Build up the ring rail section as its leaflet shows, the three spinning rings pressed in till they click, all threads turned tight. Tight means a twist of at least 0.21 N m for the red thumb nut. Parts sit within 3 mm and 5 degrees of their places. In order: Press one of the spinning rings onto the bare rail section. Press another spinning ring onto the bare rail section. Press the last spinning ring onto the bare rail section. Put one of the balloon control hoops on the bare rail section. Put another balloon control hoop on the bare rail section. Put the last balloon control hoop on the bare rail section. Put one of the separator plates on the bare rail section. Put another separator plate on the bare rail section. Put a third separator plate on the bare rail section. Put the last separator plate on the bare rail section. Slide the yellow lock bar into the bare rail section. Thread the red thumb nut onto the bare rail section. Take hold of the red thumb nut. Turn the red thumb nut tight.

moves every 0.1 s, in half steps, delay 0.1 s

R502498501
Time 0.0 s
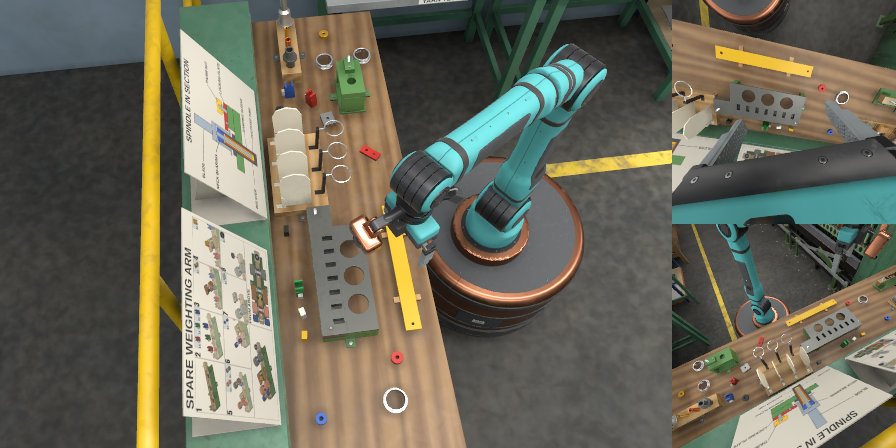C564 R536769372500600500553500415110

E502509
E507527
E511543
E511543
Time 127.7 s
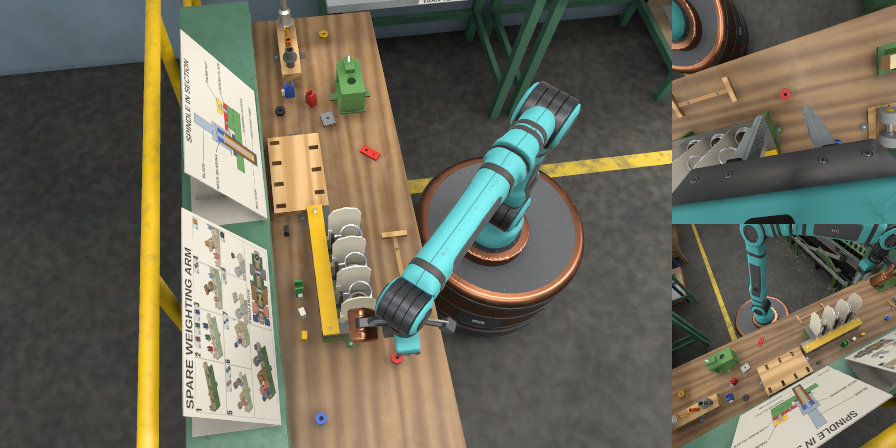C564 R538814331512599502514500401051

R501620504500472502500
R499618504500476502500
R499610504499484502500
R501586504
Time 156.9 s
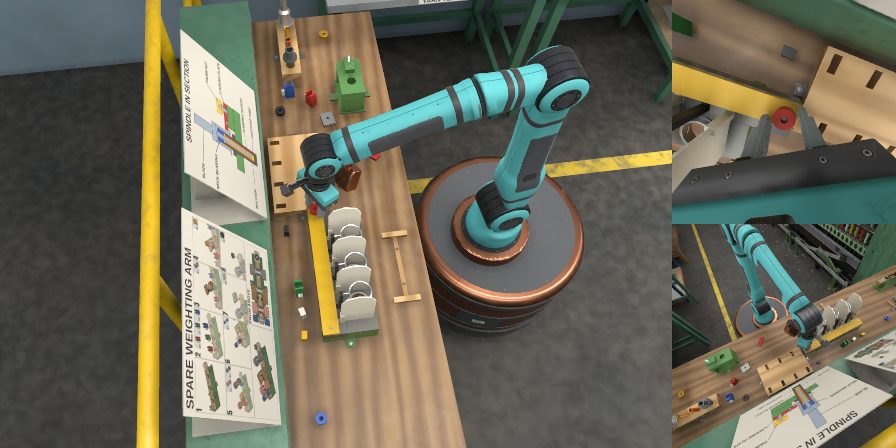C564 R487834425492599493436500577038

R503498500500388500500
R502498499500382500500
R502496499500380500500
R502496499500380500500
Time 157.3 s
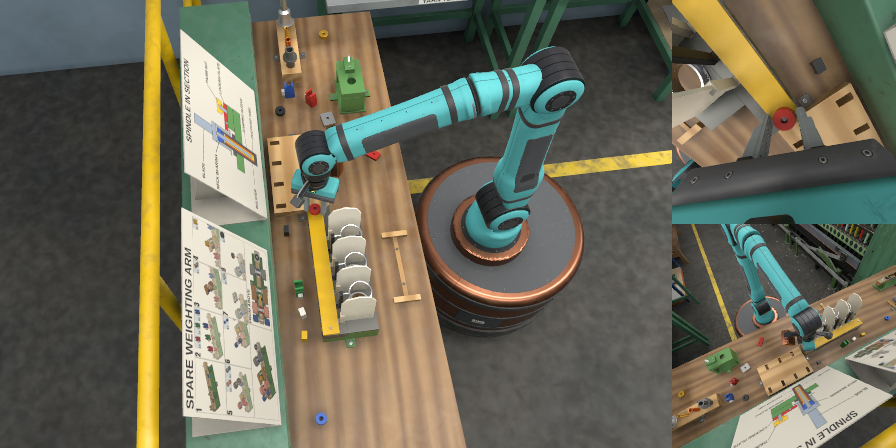C564 R487834425498599490402500518034

R502498502500378500500
R502500500500378500500
R502498501499376502500
R503496499499374502500
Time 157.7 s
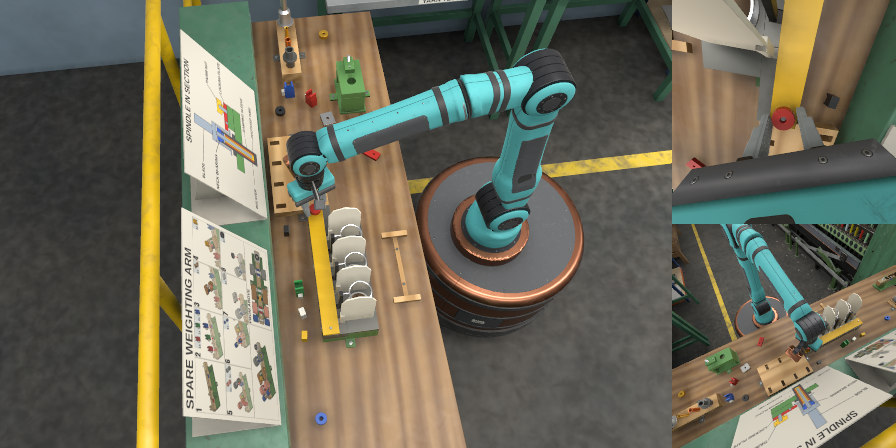C564 R487834425506599491419500441034

R503498500500372500500
R503498501500372500500
R502498499500372500500
R504496499500372502500
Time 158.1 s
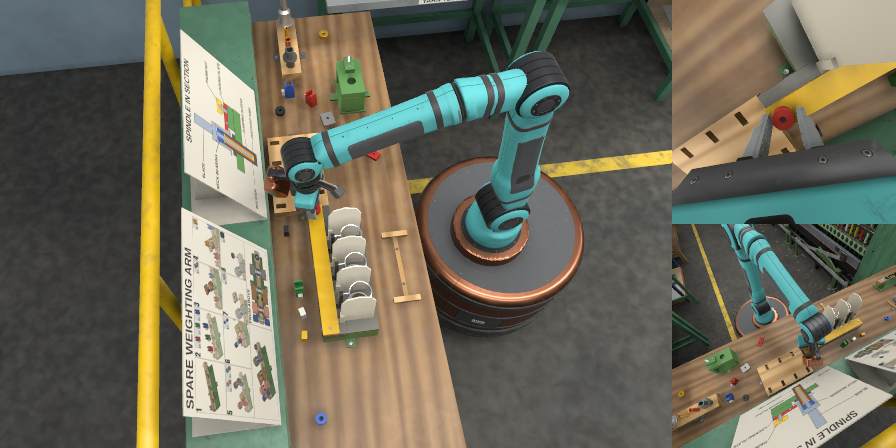C564 R487834425511599499490500400034

R504496500500372500500
R504496501500372500500
R502498501500370500500
R502498501500370500500
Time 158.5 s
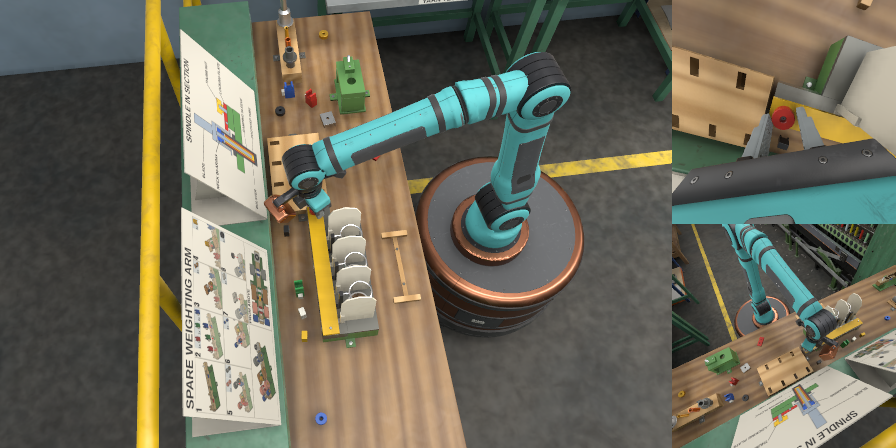C564 R487834425508599507569500427034

R501498502500382500490
R502498499500458500500
R502498499500548500500
R502498498498610500500
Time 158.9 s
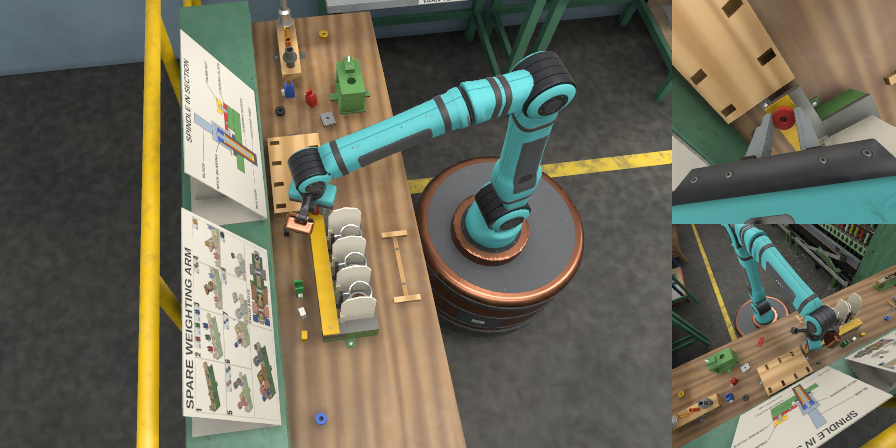C564 R487834425503599510596500472029

R502498499498628501494
R502498499500630500500
R501498499500630500500
R501498498500628500500
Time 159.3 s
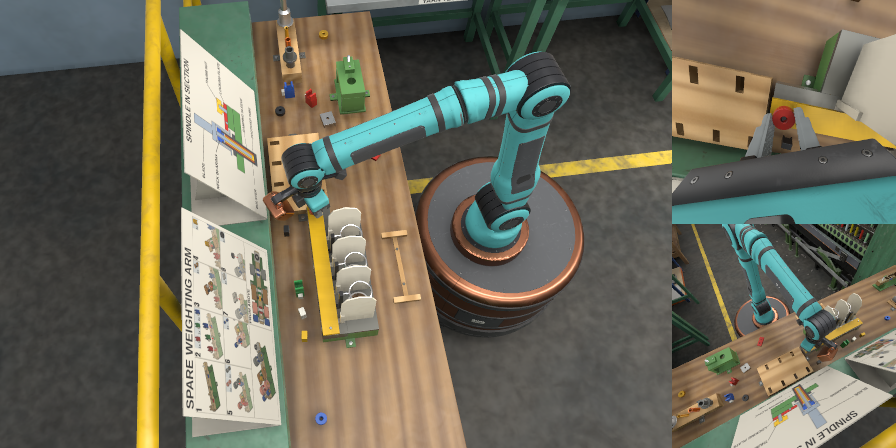C564 R487834425510599503535500406029

R503498499500628500500
R502498498500630500500
R502498498500630500500
R501498498500628500500
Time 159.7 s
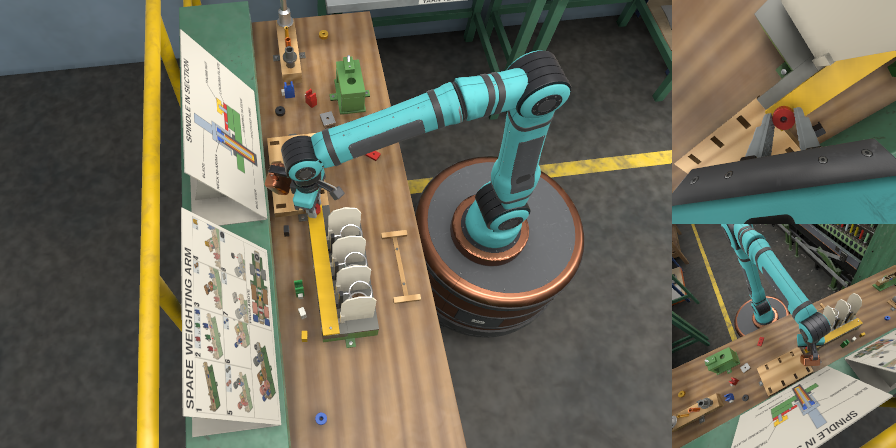C564 R487834425510599496461500408029

R502498499500624500500
R502498499500624500500
R501498498500622500500
R503498499500622500500
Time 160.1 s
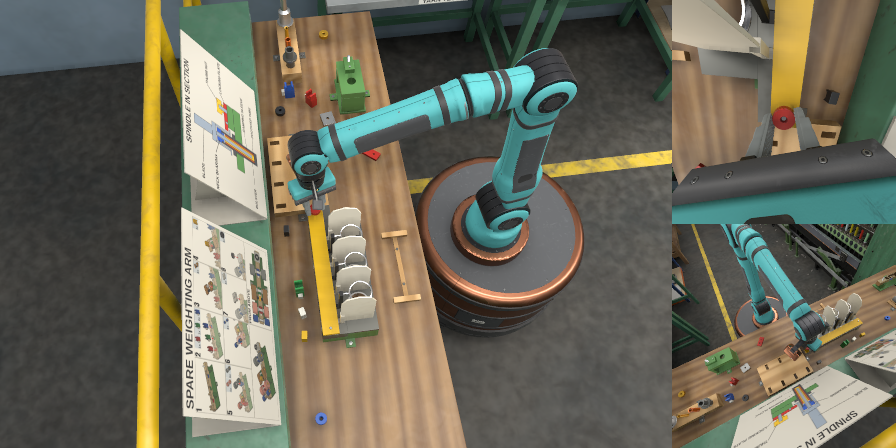C564 R487834425503599490406500466029

R502498499500620500500
R502498498500620500500
R502496498500616500500
R502496499500614500500
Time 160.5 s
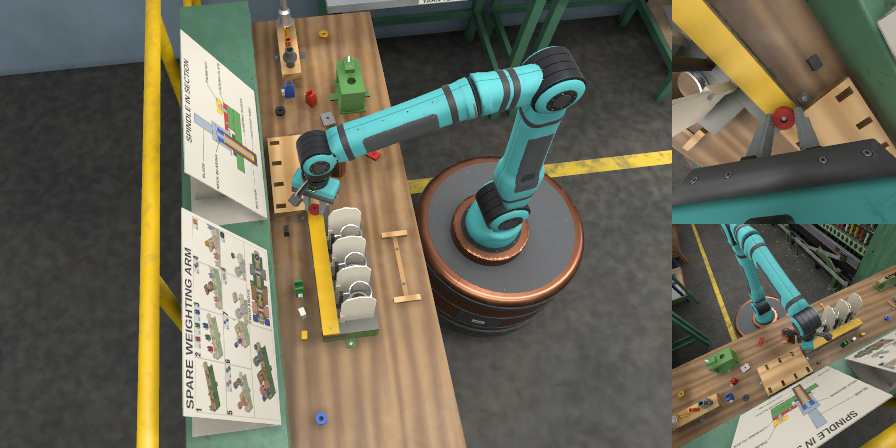C564 R487834425495599491410500544029

R502496499500580500510
R502496499500504500506
R501496499500430500500
R503498500500390500500
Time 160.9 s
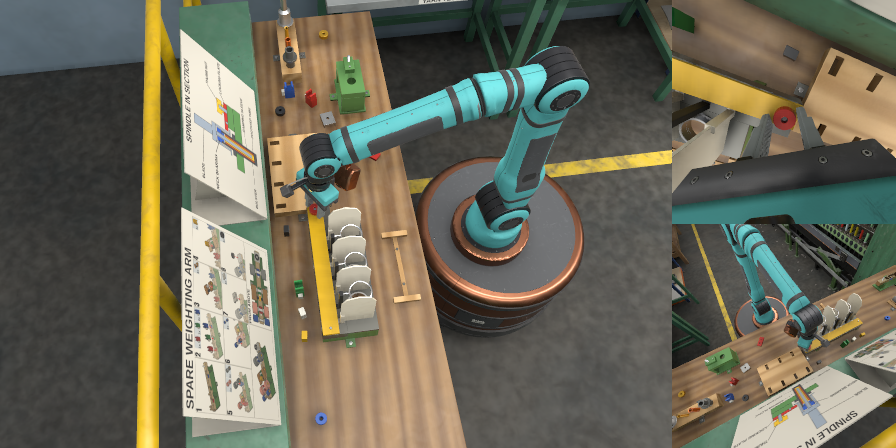C564 R487834425493599493429500570035

R503498500498382501500
R503498501500380500500
R502498499500380500500
R502498500500378500500
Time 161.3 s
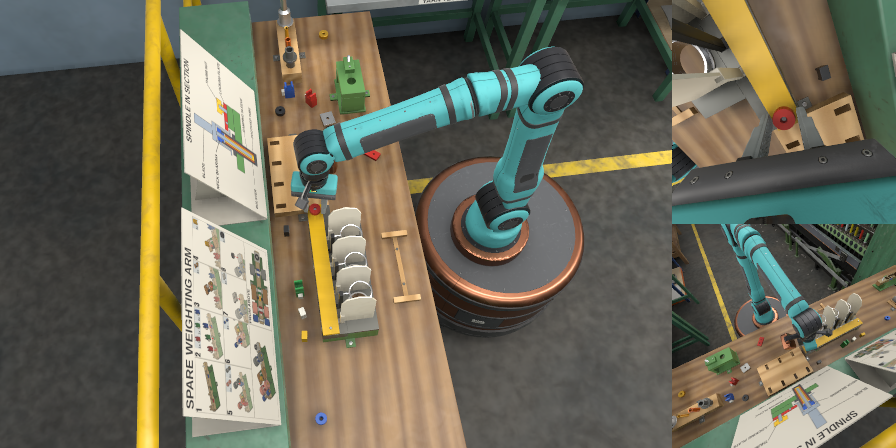C564 R487834425500599490400500500035

R504498500500378500500
R504496501499376502500
R503498499499374502500
R503498500500372500500
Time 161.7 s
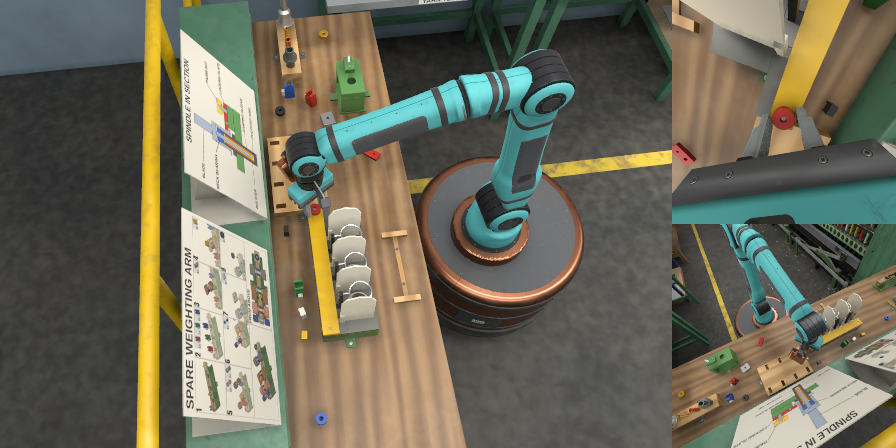C564 R487834425507599493432499427035

R502498499500372500500
R502496499500372500500
R502496500500372502500
R504498500500372500500
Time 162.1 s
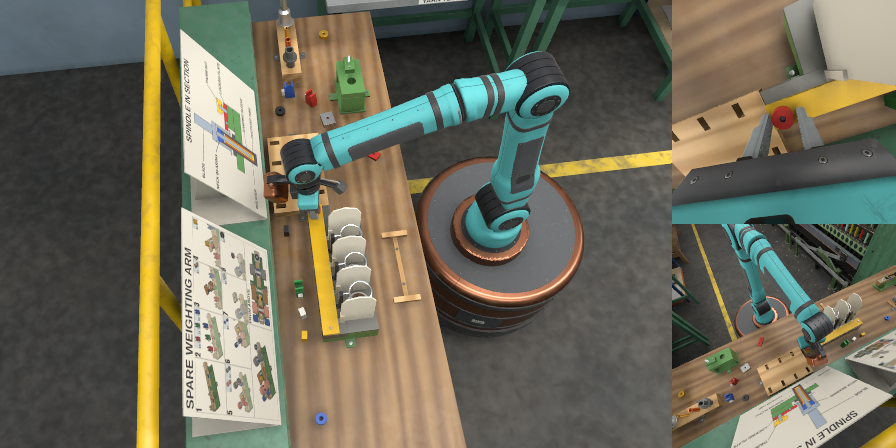C564 R487834425510599501510500400035

R504498501500372500500
R502498501500372500500
R502496501500372500500
R501496502500374500500
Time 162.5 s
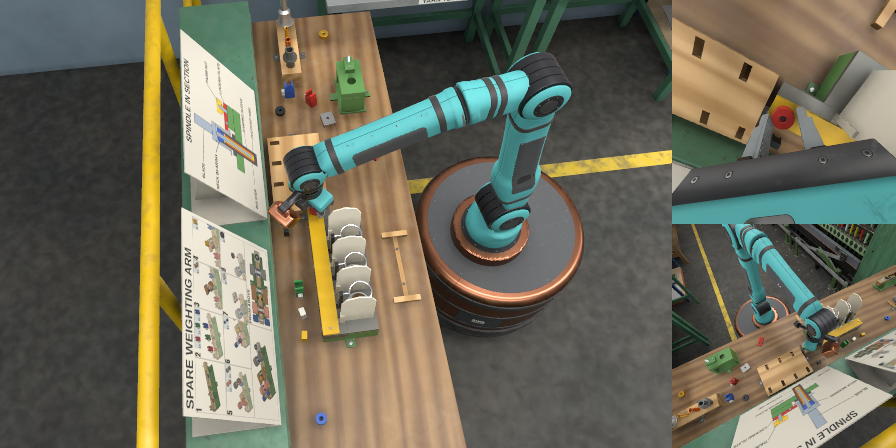C564 R487834425506599508581500442035

R502498499500410500500
R502498499500456500500
R502500500500488500500
R502498500
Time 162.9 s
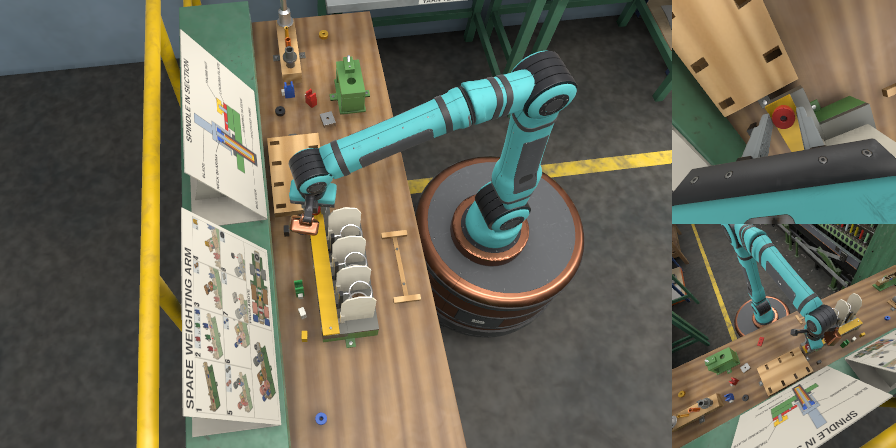C564 R487834425501599511599500489035

hold
R502496500500518500490
R502498500500562500500
R502498500500602500500
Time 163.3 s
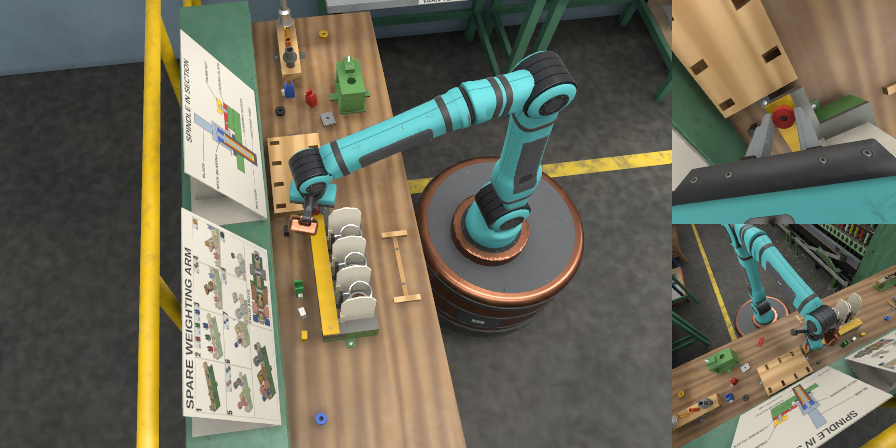C564 R487834425502599510598500482029

R502498501500624500500
R503498501500630500494
R503498500498630501500
R503498500500628500500
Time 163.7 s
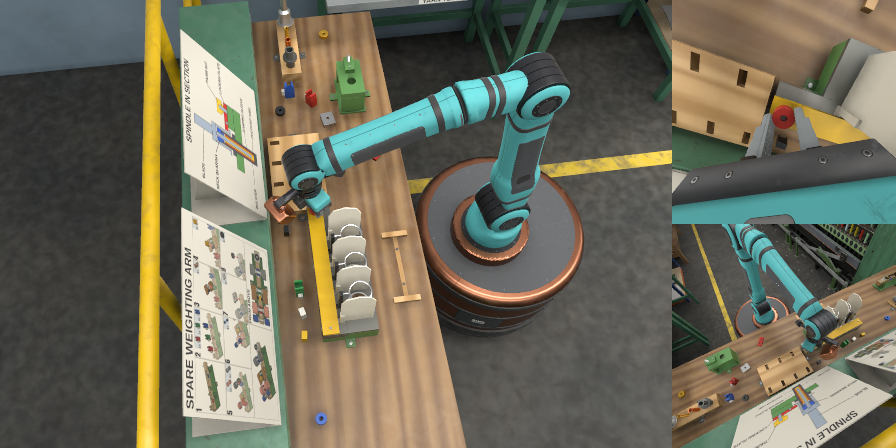C564 R487834425509599504546500411029

R504498500500628500500
R504498499500628500500
R504498498500628500500
R504498497500628500500
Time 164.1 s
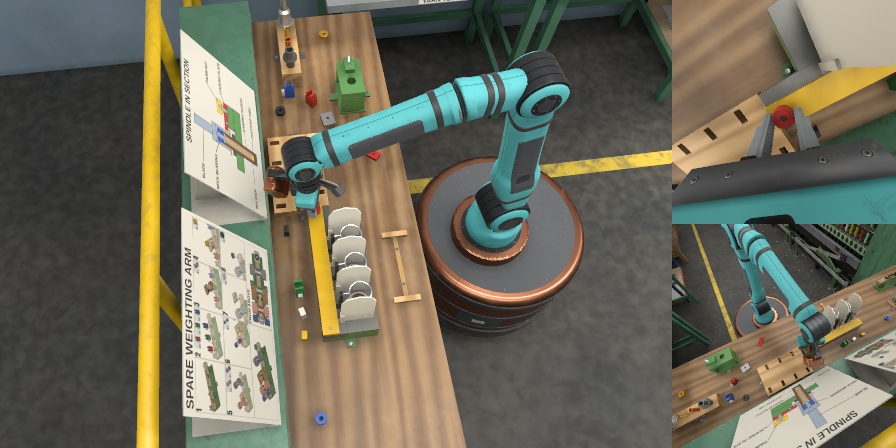C564 R487834425510599497474499404029

R504498499500626500500
R503498498500624500500
R503498497499624499500
R502498497498624499500
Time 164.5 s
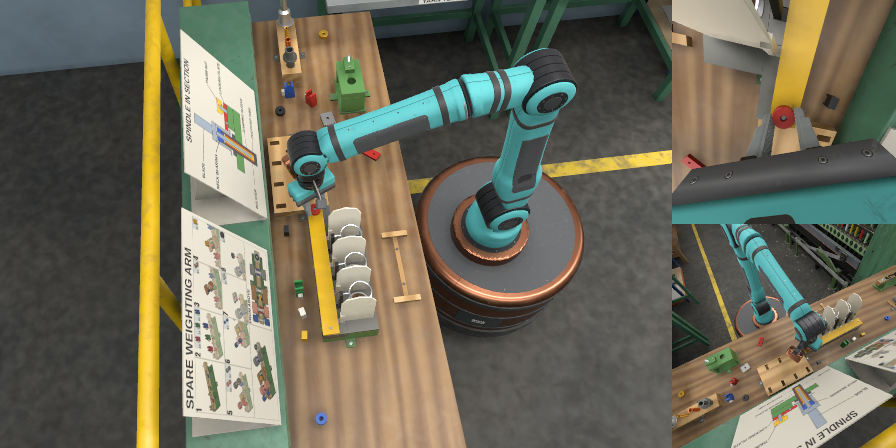C564 R487834425503599490407499464029

R503498497498622499500
R503498496500620500500
R502498500500478500500
hold
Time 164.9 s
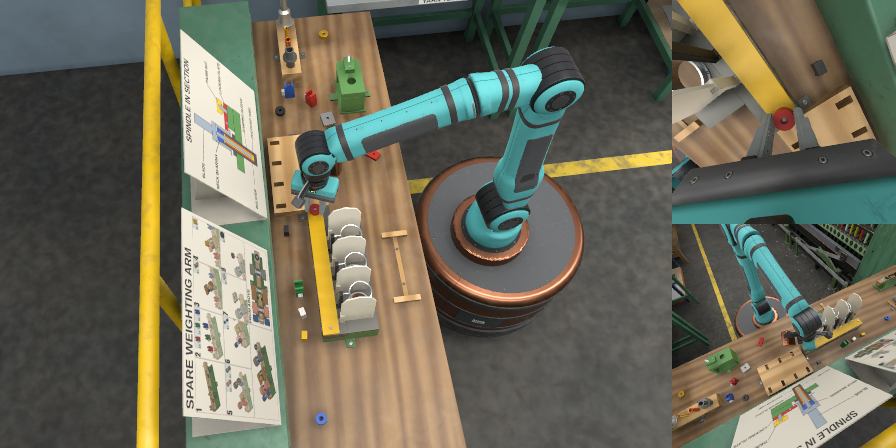C564 R487834425496599490404499530027

hold
hold
hold
R502496502502498502490
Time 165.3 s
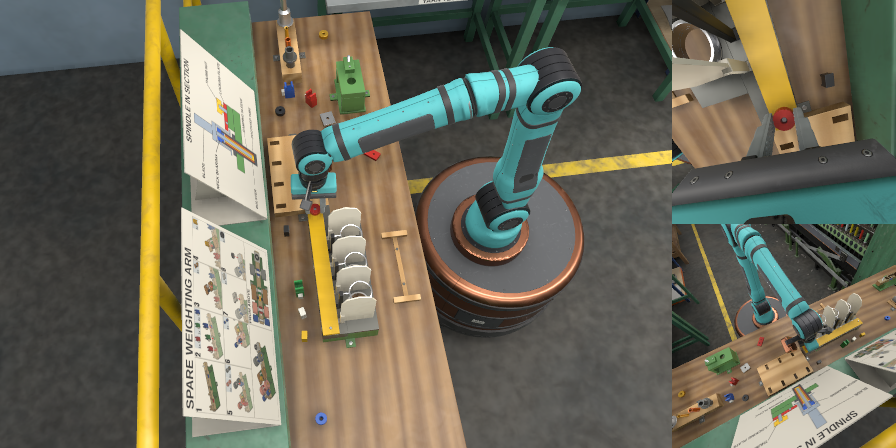C564 R487834425500599489400500495027

R502496504
R502496504502504502500
R502496504502512502500
R502496504502516500500
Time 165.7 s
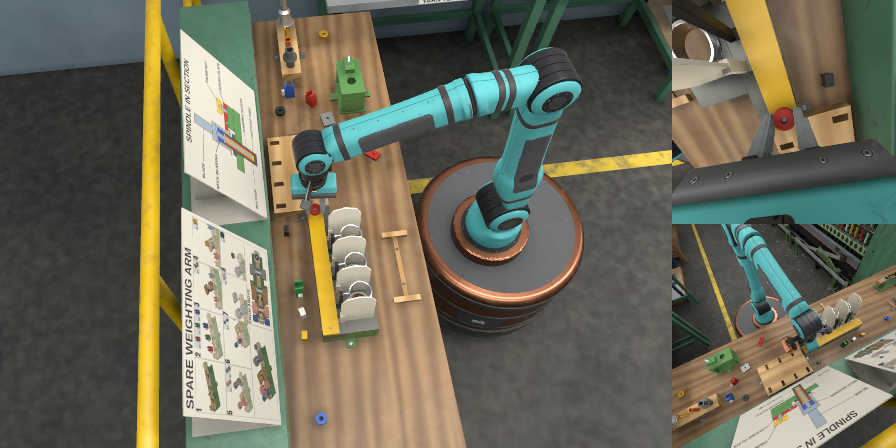C564 R487834425500599489400500496027

R502496504502514500500
R502496504502510502500
hold
hold
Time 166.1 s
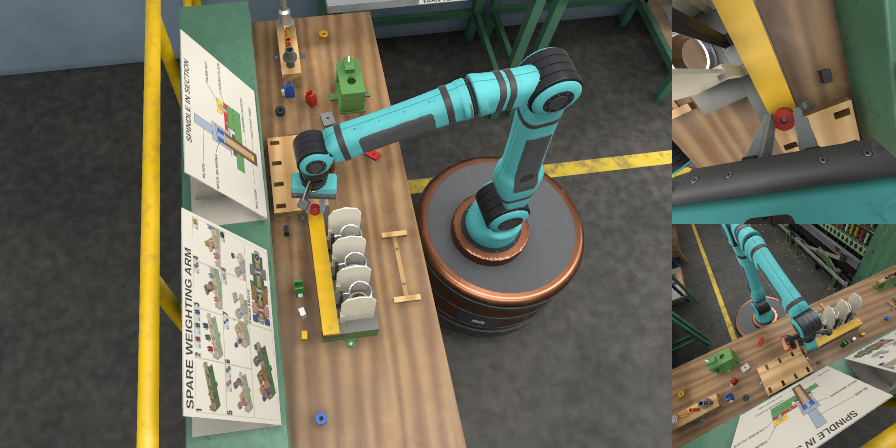C564 R487834425499599489400500504027

hold
R502496504502512502500
R502496504502524502500
R502496504502532502500
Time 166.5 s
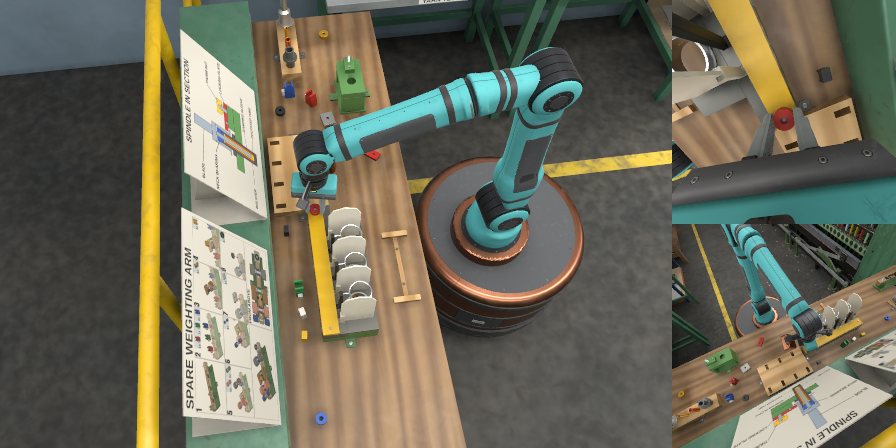C564 R487834425499599489400500509027

R502496504502532500500
R503496504502522500500
hold
hold
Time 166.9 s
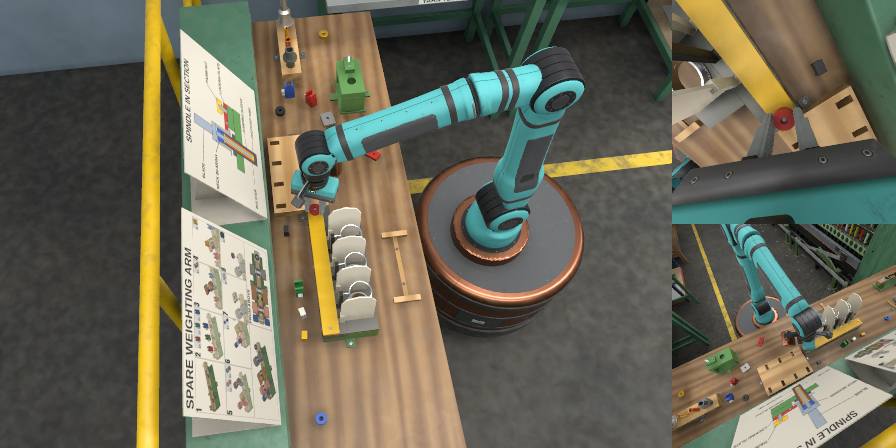C564 R487834425497599490403500525027

hold
R502498500500500500500
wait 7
R502498500500500500517
R502496501
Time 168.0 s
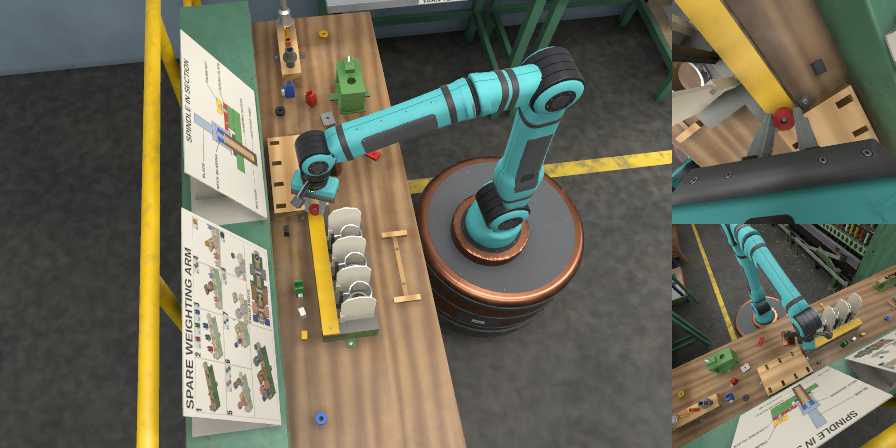C564 R487834425497599490403500525039

R503496503500502502500
hold
hold
hold
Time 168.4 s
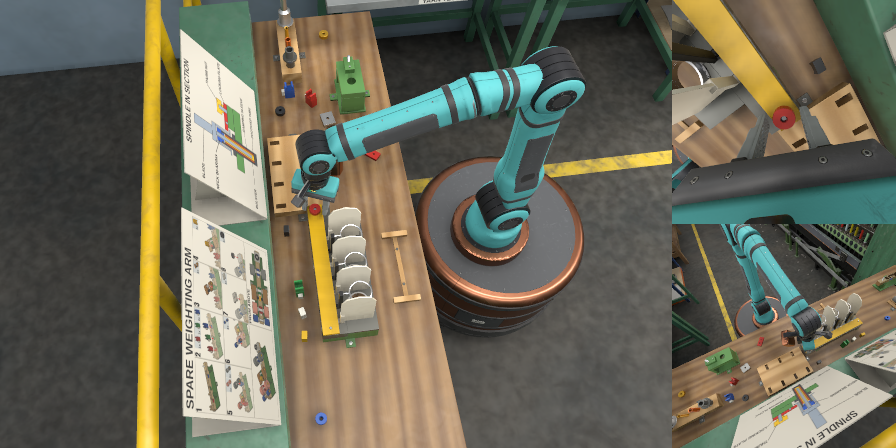C564 R487834425497599490403499526044

R502478501
R504454501
R510428508
R517416518
R527412535
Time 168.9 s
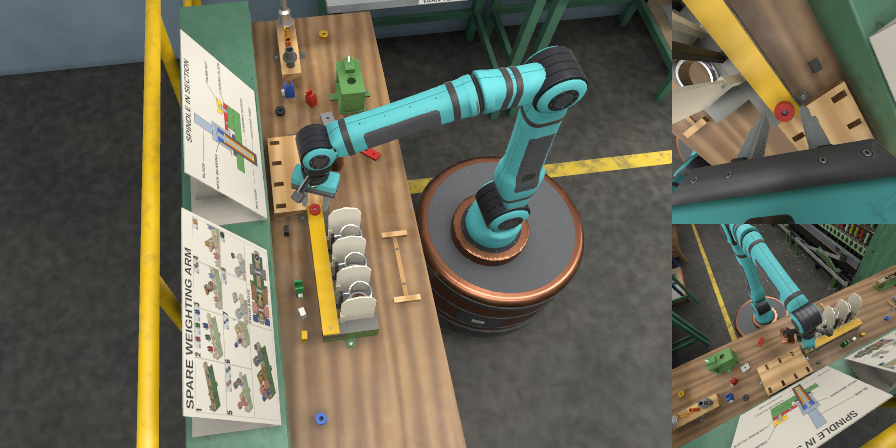C564 R488825426496599490403499526044

R539414548
R544416555
R547418556
R542422554
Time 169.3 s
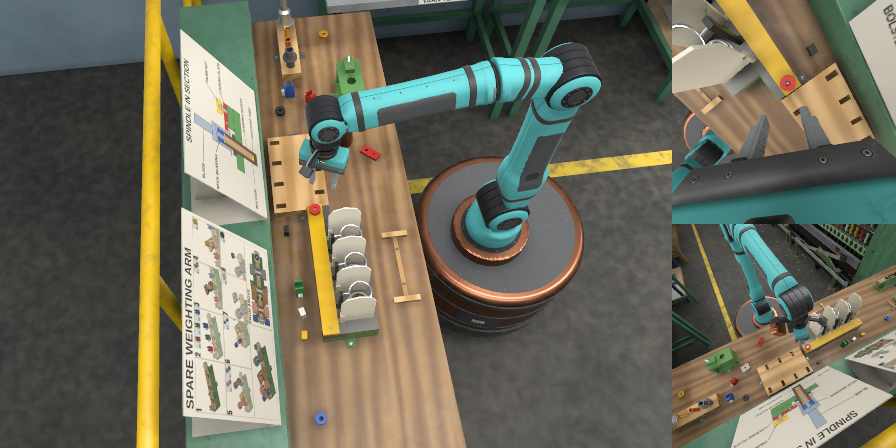C564 R495809435496599490403499526044

R539430550
R532446537
R523462525502500500500
R514480513
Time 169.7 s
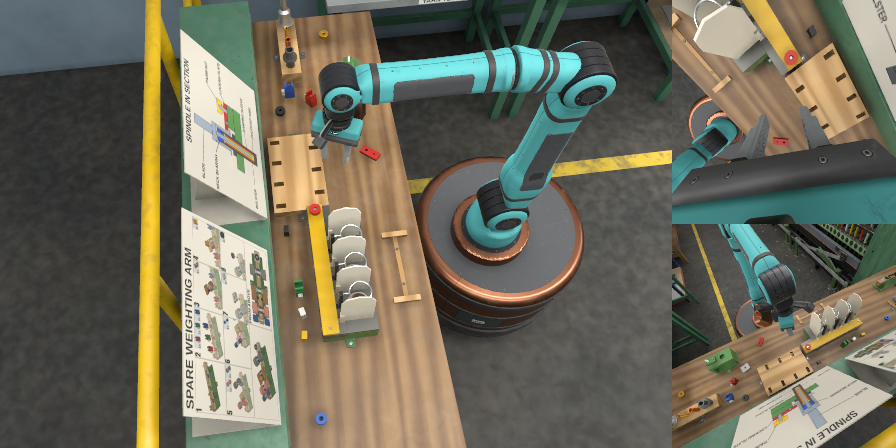C564 R501798443496599489403499526044

hold
R502496501
hold
hold
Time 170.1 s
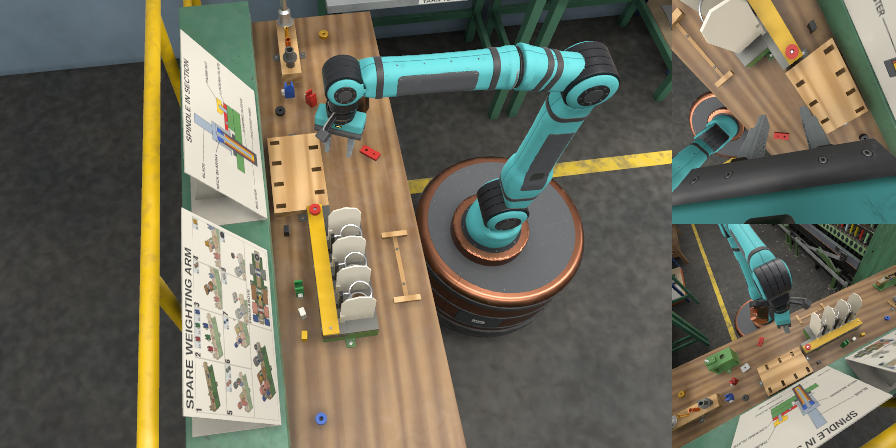C564 R502795445497599490403499526044

hold
hold
hold
hold
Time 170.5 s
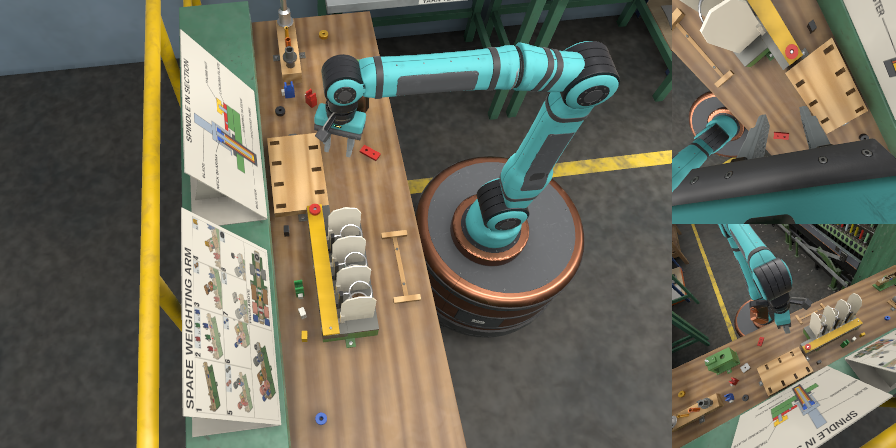C564 R502795445497599490403499526044

hold
hold
hold
hold
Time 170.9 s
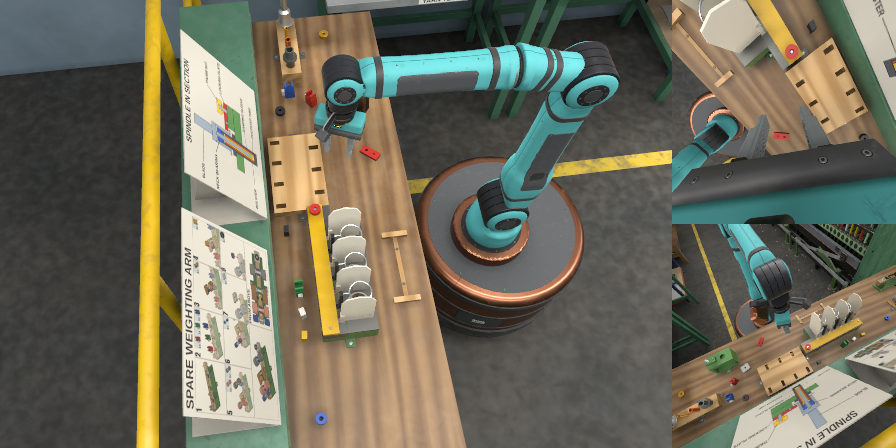C564 R502795445497599490403499526044

done
